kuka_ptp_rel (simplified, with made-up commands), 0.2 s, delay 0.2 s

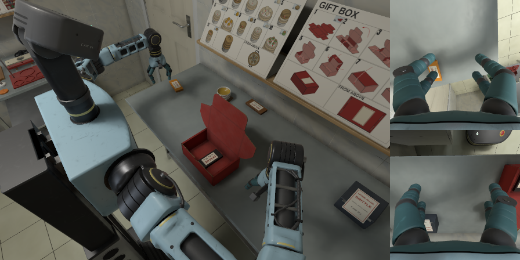R joints 35 86 -36 125 87 -91 -52, 370 -346 1041, 0 0 -100, 0 100 0, 112, tips 19 -66 131, 19 66 131, -19 66 131, -19 -67 131. L joints 45 67 -40 81 74 -95 -13, 479 473 989, -1 -1 -100, -95 32 0, 67, tips 19 42 131, 19 -41 131, -19 -42 131, -19 42 131. Torso joints 781. Base. Camera 45 -478 1703, 36 56 -75, 80 -60 -6

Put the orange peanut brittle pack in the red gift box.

R: PTP_REL {A1 0.00, A2 0.05, A3 0.00, A4 0.06, A5 0.03, A6 0.03, A7 0.03}
L: PTP_REL {A1 0.18, A2 -0.17, A3 0.00, A4 -0.47, A5 -0.21, A6 -0.30, A7 -0.11}
L: GRIP(68.0)
